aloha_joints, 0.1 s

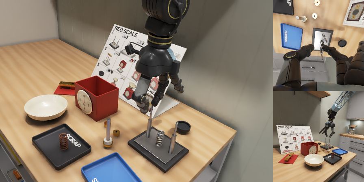R joints 44 34 8 98 -3 47 -16, 606 -427 178, 5 1 -100, 94 -34 4, 25, tips 0 -26 176, 30 124 157, 0 22 178, -30 120 161. Torso joints 516. Camera 72 -541 514, 84 25 -49, 34 -94 9
[0.775, 0.587, 0.131, 1.714, -0.049, 0.815, -0.282, 0.17, 0.000, -0.026, 0.176, 0.030, 0.124, 0.157, 0.000, 0.022, 0.178, -0.030, 0.120, 0.161, 0.516]

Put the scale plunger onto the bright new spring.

[0.754, 0.529, 0.150, 1.836, -0.064, 0.747, -0.307, 0.16, 0.000, -0.025, 0.176, 0.030, 0.125, 0.157, 0.000, 0.022, 0.178, -0.030, 0.123, 0.158, 0.516]
